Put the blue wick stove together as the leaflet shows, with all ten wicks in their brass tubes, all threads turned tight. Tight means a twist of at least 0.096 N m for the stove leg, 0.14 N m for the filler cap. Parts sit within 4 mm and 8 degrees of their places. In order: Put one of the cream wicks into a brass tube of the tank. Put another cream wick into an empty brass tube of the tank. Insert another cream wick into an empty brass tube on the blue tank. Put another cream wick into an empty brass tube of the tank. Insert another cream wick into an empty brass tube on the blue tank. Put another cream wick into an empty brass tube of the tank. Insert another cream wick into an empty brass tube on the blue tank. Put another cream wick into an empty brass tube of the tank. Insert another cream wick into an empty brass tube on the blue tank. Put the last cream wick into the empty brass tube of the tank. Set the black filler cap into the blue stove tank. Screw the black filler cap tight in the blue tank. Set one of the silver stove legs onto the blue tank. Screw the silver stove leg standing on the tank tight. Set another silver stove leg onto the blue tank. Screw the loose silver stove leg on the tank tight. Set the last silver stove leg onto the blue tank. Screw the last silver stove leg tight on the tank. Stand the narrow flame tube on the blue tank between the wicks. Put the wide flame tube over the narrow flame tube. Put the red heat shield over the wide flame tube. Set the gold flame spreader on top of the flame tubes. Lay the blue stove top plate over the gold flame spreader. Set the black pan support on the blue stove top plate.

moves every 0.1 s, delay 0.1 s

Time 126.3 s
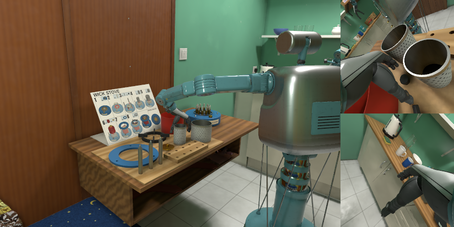C516 R780561679500600500529500596096t515488623i521606624m504606625e803539594 L518620577500600500405500470088t515513623i521411626m504410625e541546529

Lt500490501i500510500m500511500
Lt500489500i500504500m500505500
Lt500490500i500503500m500503500
Lt500489500
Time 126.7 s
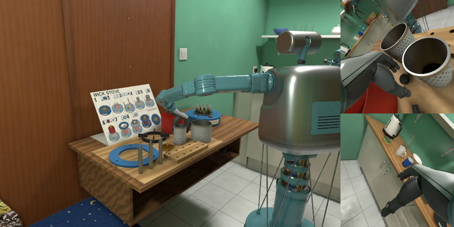C516 R780561679500600500529500596096t515488623i521606624m504606625e803539594 L518620577500600500405500470063t515499625i521421626m504421625e541546530

Lt500489500
Lt500494500
Lt500500499i500502500m500502500
Lt500499500i500501500m500501500
Lt500498500i500501500
Lt500496500i500501500
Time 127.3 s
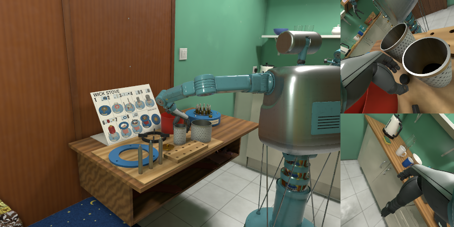C516 R780561679500600500529500596096t515488623i521606624m504606625e803539594 L518620577500600500405500470050t515488624i521423626m504423625e541546530

Li500499500
Lt500497500i500501500
Li500499500
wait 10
L500508500500500499500
L500515500t500497500i500503500m500503500
